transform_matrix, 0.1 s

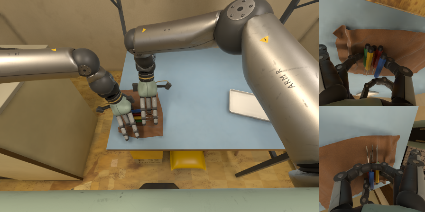R 477 41 40, -38 -3 -92, -92 -8 38, 0, tips 0 -9 129, 23 91 139, 0 5 130, -23 83 142. L 455 117 22, 2 -26 -96, 99 12 -1, 42, tips 0 31 145, 23 -101 131, 0 -29 147, -23 -101 130. Base. Camera 128 1 576, 57 -1 -82, -1 -100 0
right matrix: 0.082 -0.920 -0.383 0.477 -0.997 -0.076 -0.030 0.041 -0.001 0.385 -0.923 0.040; gripper: 0.000; thumb: 0.000 -0.009 0.129; index: 0.023 0.091 0.139; middle: 0.000 0.005 0.130; ring: -0.023 0.083 0.142
left matrix: -0.122 0.992 0.023 0.455 0.957 0.124 -0.262 0.117 -0.263 -0.010 -0.965 0.022; gripper: 0.042; thumb: 0.000 0.031 0.145; index: 0.023 -0.101 0.131; middle: 0.000 -0.029 0.147; ring: -0.023 -0.101 0.130
base: 0.000 0.000 0.000

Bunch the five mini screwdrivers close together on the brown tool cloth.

right matrix: 0.081 -0.920 -0.383 0.477 -0.997 -0.076 -0.030 0.041 -0.002 0.384 -0.923 0.040; thumb: 0.000 -0.007 0.127; index: 0.023 0.092 0.138; middle: 0.000 0.001 0.128; ring: -0.023 0.083 0.143
left thumb: 0.000 0.030 0.145; index: 0.023 -0.103 0.129; ring: -0.023 -0.103 0.129
